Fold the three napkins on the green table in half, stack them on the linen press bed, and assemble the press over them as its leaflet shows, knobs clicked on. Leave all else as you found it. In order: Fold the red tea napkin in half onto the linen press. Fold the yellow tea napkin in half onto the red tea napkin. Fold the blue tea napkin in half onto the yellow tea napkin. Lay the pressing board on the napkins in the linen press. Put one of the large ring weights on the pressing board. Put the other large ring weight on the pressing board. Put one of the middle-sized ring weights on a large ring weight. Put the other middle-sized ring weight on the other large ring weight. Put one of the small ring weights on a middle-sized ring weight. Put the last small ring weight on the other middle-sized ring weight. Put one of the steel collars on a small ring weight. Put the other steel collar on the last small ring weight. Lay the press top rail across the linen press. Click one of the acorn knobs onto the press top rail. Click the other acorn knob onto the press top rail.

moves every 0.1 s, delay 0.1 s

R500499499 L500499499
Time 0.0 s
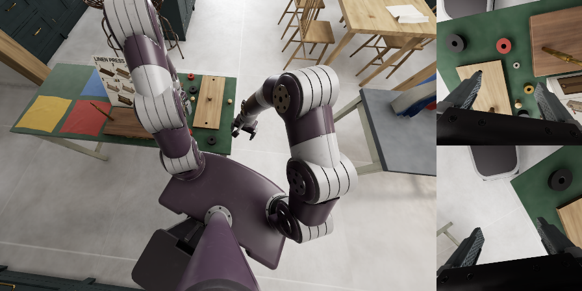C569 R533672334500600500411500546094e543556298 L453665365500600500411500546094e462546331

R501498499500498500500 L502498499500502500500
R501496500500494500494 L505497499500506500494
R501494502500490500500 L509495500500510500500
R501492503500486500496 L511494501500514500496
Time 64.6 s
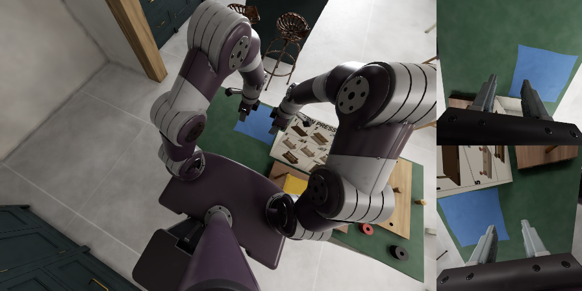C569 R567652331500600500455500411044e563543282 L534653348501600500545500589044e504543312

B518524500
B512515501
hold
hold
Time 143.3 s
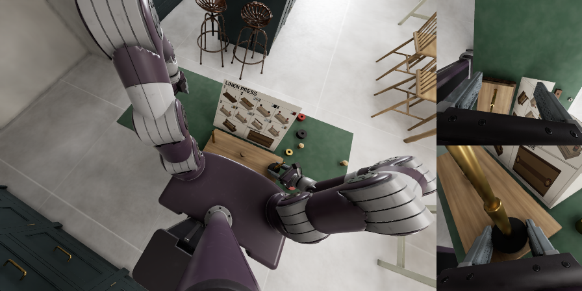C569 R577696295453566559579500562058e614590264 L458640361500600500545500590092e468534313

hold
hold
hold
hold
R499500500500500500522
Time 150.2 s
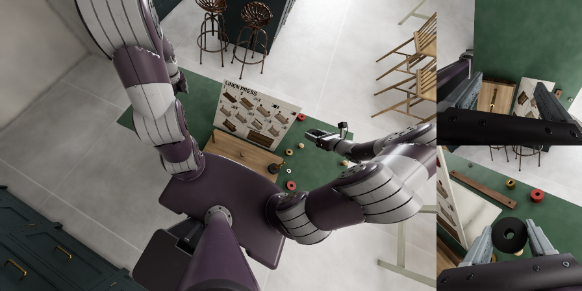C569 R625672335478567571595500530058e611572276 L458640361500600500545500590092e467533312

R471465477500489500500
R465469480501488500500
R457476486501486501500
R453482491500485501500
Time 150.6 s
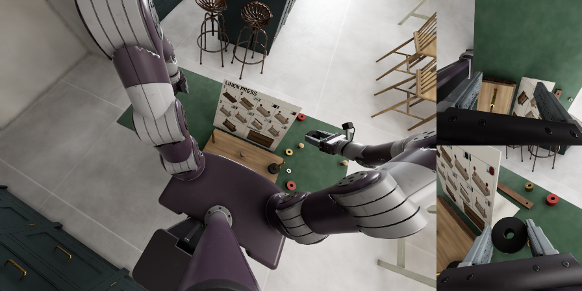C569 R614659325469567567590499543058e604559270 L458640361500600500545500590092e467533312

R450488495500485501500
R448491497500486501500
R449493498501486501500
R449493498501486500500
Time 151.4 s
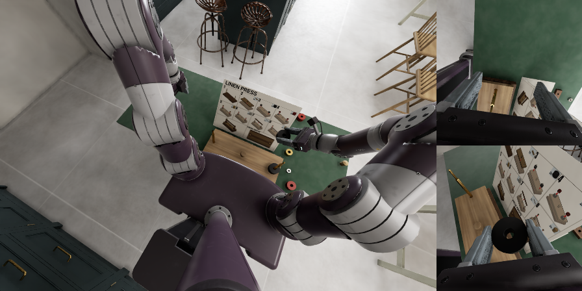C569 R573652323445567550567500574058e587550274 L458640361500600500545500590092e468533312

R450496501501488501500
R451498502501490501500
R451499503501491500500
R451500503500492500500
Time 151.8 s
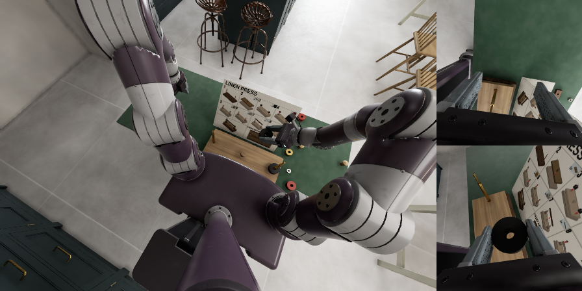C569 R552652325438567540553500584058e577549278 L458640361500600500545500590092e468533312

R452500504500492501500
R452500505501492501500
R452500505501492501500
R452501504501492501500
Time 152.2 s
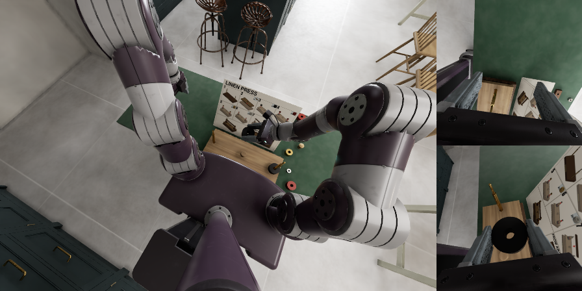C569 R532653327433567532543500590058e566550283 L458640361500600500545500590092e468533312

R452501504500492501500
R455500504500492501500
R464499504501493500500
R474498503501495501500
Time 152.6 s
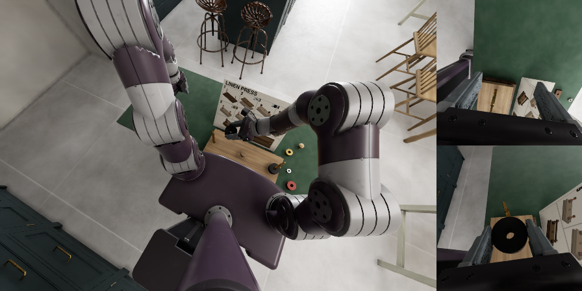C569 R513654330430567524533501594058e555553287 L458640361500600500545500590092e468533312

R487498501
R496498498
hold
hold
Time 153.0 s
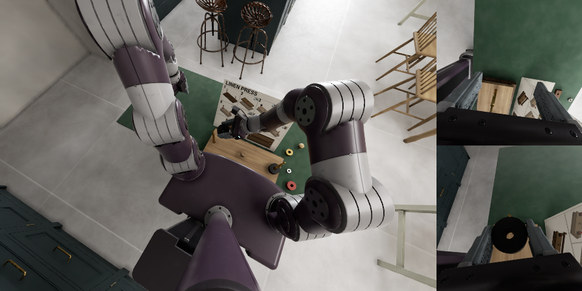C569 R506655331429567521529500596058e552554289 L458640361500600500545500590092e468533312

hold
hold
R495498501
R490498502
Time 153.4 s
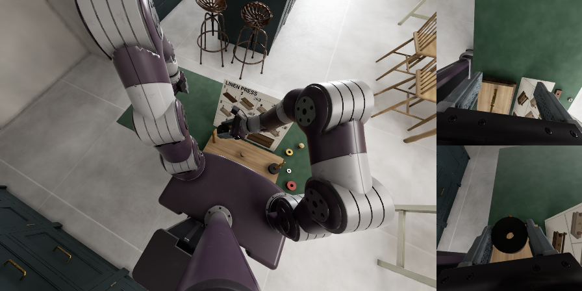C569 R505655331429567521529500596058e551554289 L458640361500600500545500590092e468533312

R484499504
R480499505
R478499506
R480499506501500500500
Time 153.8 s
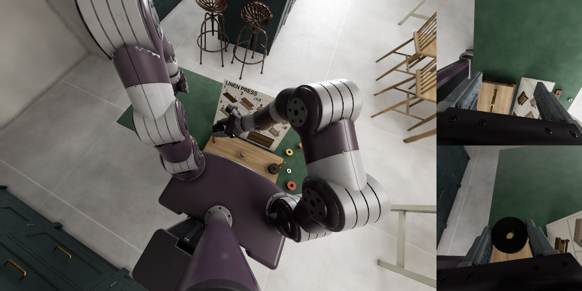C569 R499655333429567521529500596058e547555290 L458640361500600500545500590092e468533312

R487502504
R495505500
R499504499
R501500498500500500500
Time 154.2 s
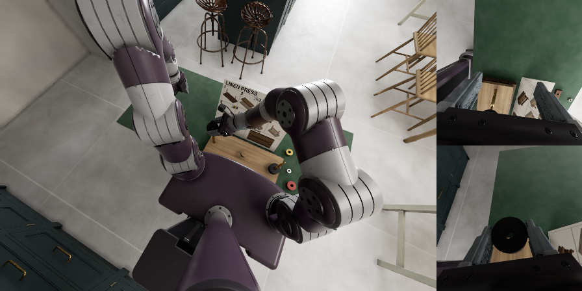C569 R493657335429567521529500596058e544558291 L458640361500600500545500590092e468533312

R501498498
hold
hold
hold
hold
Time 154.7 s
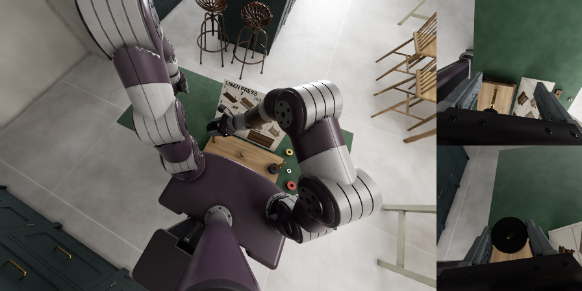C569 R493657335429567521529500596058e543558291 L458640361500600500545500590092e468533312

R501498498
hold
R501498498
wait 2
R501499499
R501502499
R501504498
R501504498
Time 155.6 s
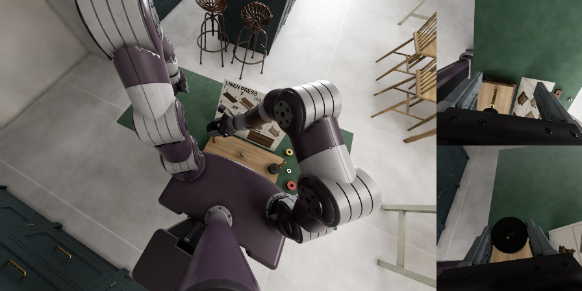C569 R493658335429567521528500596058e543558292 L458640361500600500545500590092e468533312

R501503499
R501504499
R501504498
R501504498
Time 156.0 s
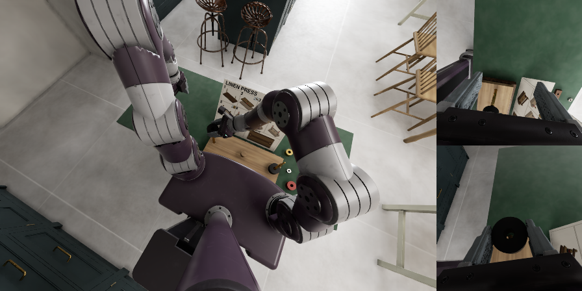C569 R493661335429567521529500596058e543560293 L458640361500600500545500590092e468533312

R500504498
R500504498
R501504499
R501504499e499503507 Le501500500
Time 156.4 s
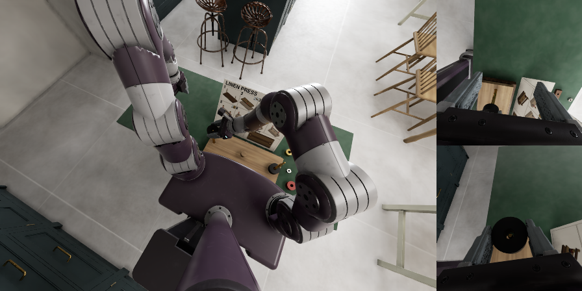C569 R493663335429567521529500596058e543562294 L458640361500600500545500590092e468533312

R501504499
R501503498
hold
R501498498500500501500
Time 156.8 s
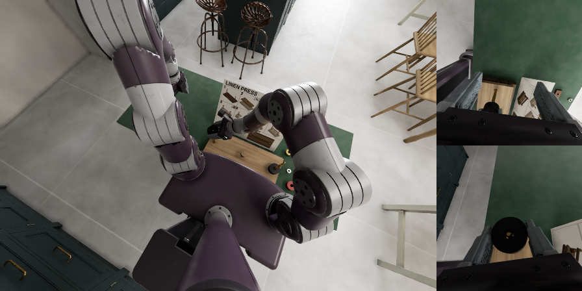C569 R493666335429567521529500596058e542564296 L458640361500600500545500590092e468534312

hold
hold
R500499499
R500502499
R501504498
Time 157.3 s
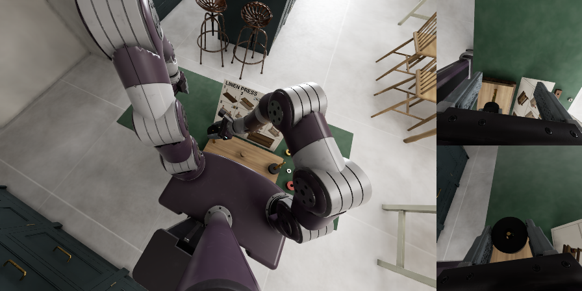C569 R493666335429567521529500596058e542564296 L458640361500600500545500590092e468534312

R501504498
R501504498
R501504498
R501504499
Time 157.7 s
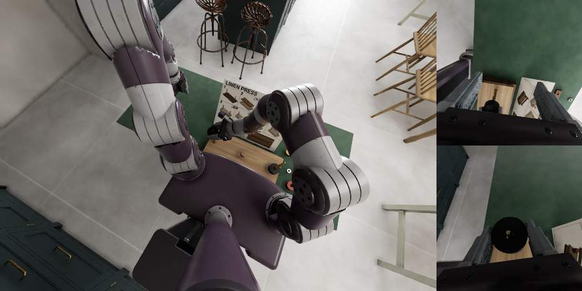C569 R493668335429567521528500596058e542566297 L458640361500600500545500590092e468534312

R501504499
R500504499
R500504498
R500504498
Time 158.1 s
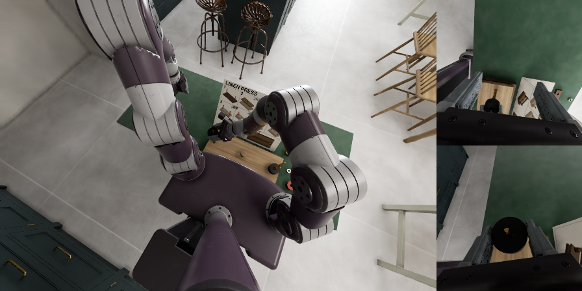C569 R493670335429567521529500596058e542568298 L458640361500600500545500590092e468534312

R500504498
R500504499
R500504499
R500504498
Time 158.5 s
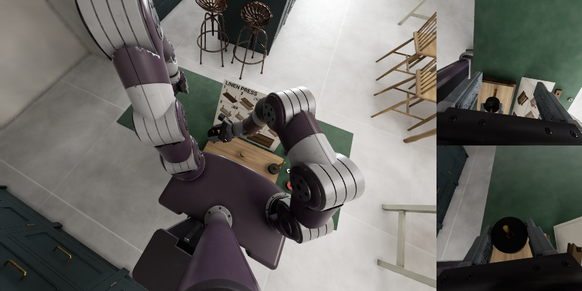C569 R493673335429567521528500596058e541570299 L458640361500600500545500590092e468534312

R500504498
R500504498
R501504499
R501504499
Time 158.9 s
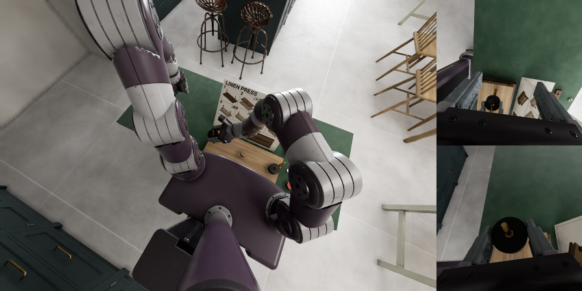C569 R493675335429567521529500596058e541572300 L458640361500600500545500590092e468534312

R500504498
R500504498
R500504498
R500504498500500500500
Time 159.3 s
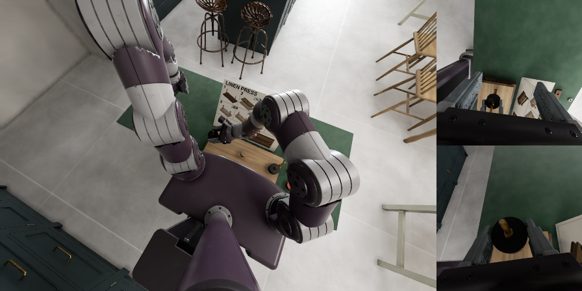C569 R493678335429567521529500596058e541574301 L458640361500600500545500590092e468534312

R501504498
R501505498
R500505499
R500504499
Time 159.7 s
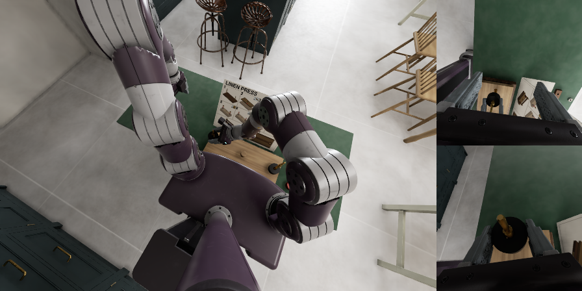C569 R493681335429567521529500596058e541577302 L458640361500600500545500590092e468534312

R501503499
R501504498
R501504498
R500504499
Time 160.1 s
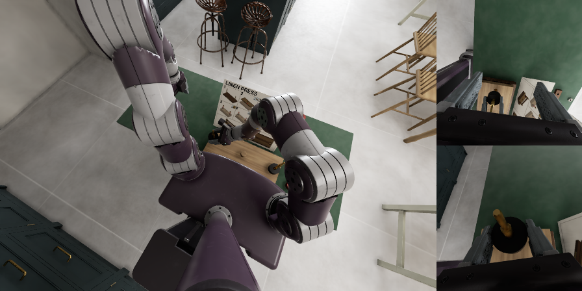C569 R493683335429567521529500596058e541579302 L458640361500600500545500590092e468534312

R500504499
R501504498
R501504498
R501504499
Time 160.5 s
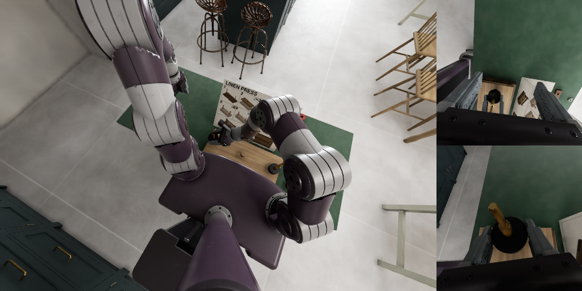C569 R493686335429567521529500596058e540581303 L458640361500600500545500590092e468534312

R500504499
R501504498
R501504498
R501504498
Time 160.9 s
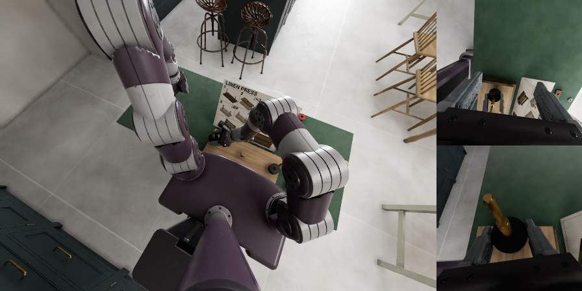C569 R493688335429567521529500596058e540583304 L458640361500600500545500590092e468534312

R500504499
R500504499
R501504498
R501504498
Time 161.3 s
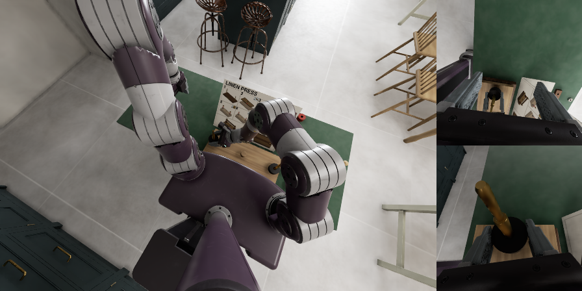C569 R493691335429567521529500596058e540586304 L458640361500600500545500590092e468534312

R500504499
R500504499
R501504498
R501504498
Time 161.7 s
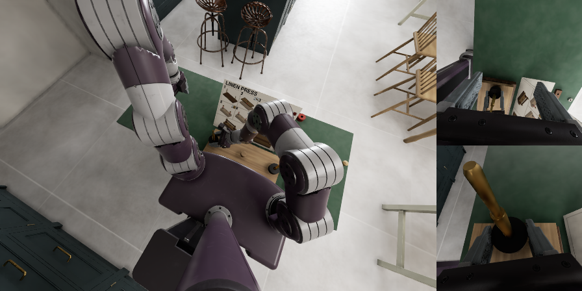C569 R493693335429567521529500596058e540588305 L458640361500600500545500590092e468534312

R501504498
R500504499
R500504498
R501504498
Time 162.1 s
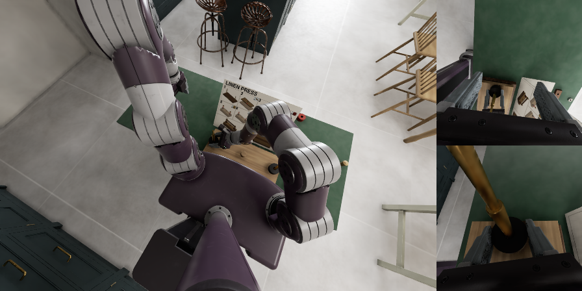C569 R493696335429567521529500596058e540590305 L458640361500600500545500590092e468534312

R501498499
hold
hold
hold
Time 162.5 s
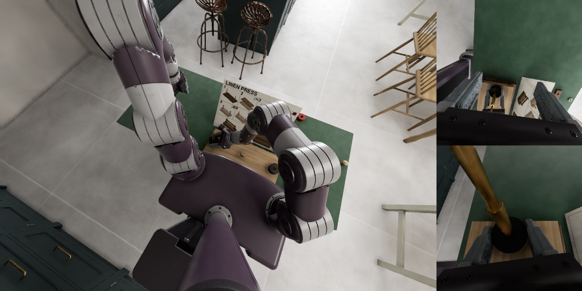C569 R493695335429567521529500596058e540590306 L458640361500600500545500590092e468534312

R500499498
hold
R500500498500500500520
hold
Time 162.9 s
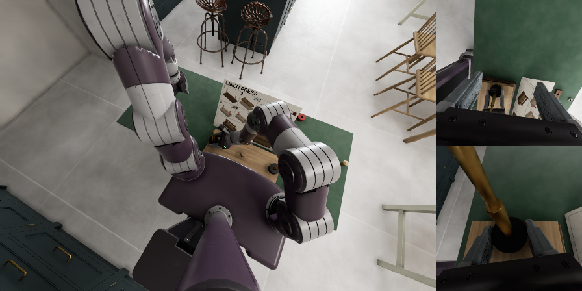C569 R493695335429567522529500596058e540590306 L458640361500600500545500590092e468534312

hold
hold
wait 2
R508490497
R516481494500500500497
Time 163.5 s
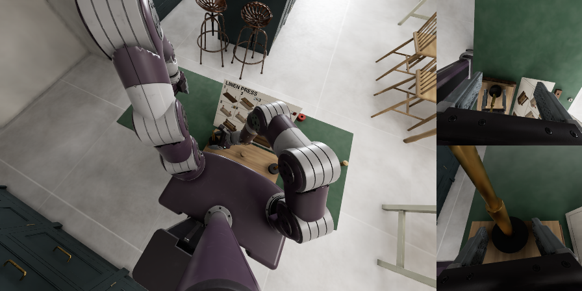C569 R493696335429567521529500596078e540591306 L458640361500600500545500590092e468534312

R525472492
R532468490
R538467491500503500500
R541469492499506500500
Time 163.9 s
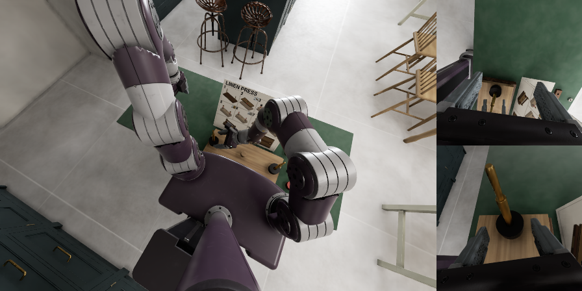C569 R503686332429567522529500596075e547580303 L458640361500600500545500590092e468534312

R542472493499507500500
R543473493500507500500
R545473492500508500500
R544474492500508500497
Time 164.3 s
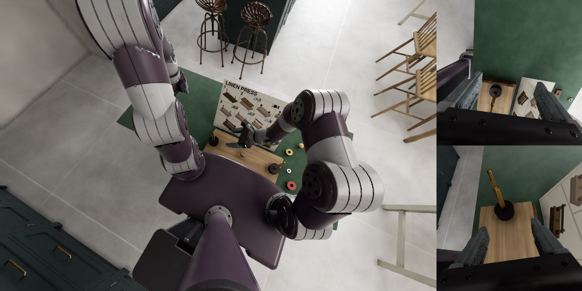C569 R520674330431567529538500592075e560568297 L458640361500600500545500590092e468534312

R544474493500508500500
R545474493499507500500
R545475492499507500500
R545477490500508500500
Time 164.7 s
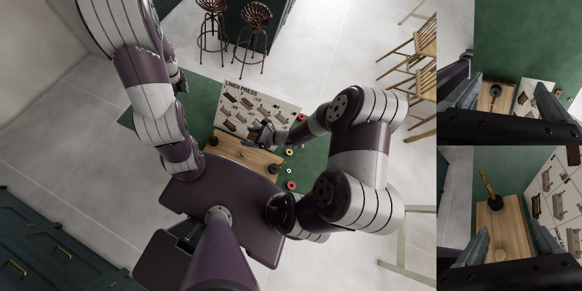C569 R538663327435567536549500587072e572558288 L458640361500600500545500590092e468534312

R546482487500509500500
R547487483500510499500
R546493480499511500500
R546497477499512500500
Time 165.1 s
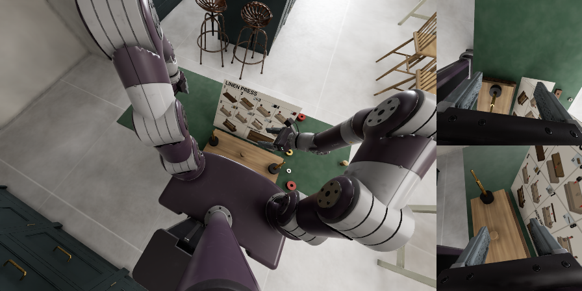C569 R557655322440567544559500581072e581551278 L458640361500600500545500590092e468534312

R545502475500512500500
R546504473500512499500
R545505473499512499500
R544504474499512500500
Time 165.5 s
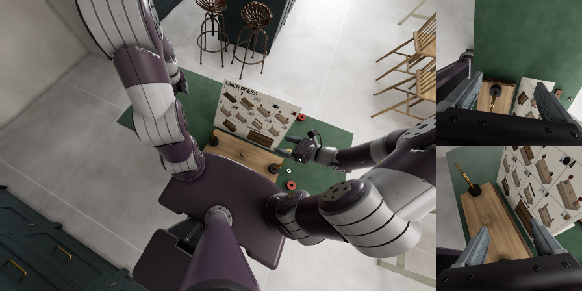C569 R576655312448566554572500569072e592551268 L458640361500600500545500590092e468534312

R545505473499513500500
R544508471500513499500
R538515469500513499500
R531522468499512500500
